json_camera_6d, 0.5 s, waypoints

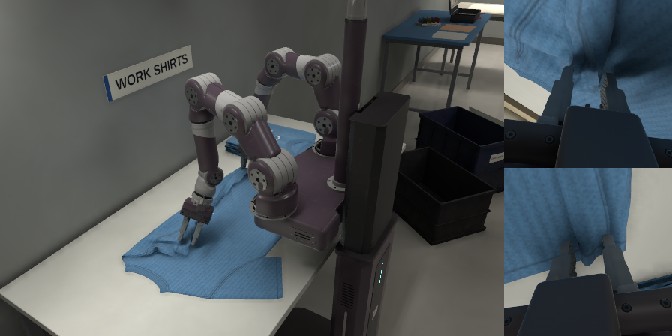R -16 1 1733, -13 80 59, -82 -42 38, 34. L -206 225 1353, -35 92 16, 93 36 -1, 34. Base. Camera 904, -4 -86 -50
{"right": {"position": [-0.016, 0.001, 1.733], "rotation": [-0.554, 0.432, -0.711, -0.821, -0.422, 0.383], "gripper": 0.034}, "left": {"position": [-0.206, 0.225, 1.353], "rotation": [0.065, -0.147, 0.987, 0.934, 0.357, -0.008], "gripper": 0.034}, "base": [0.000, 0.000, 0.000]}

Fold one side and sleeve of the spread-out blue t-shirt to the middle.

{"right": {"position": [-0.025, 0.001, 1.738], "rotation": [-0.559, 0.434, -0.706, -0.829, -0.291, 0.477], "gripper": 0.034}, "left": {"position": [-0.222, 0.228, 1.352], "rotation": [0.151, -0.144, 0.978, 0.979, 0.159, -0.128], "gripper": 0.034}, "base": [0.000, 0.000, 0.000]}
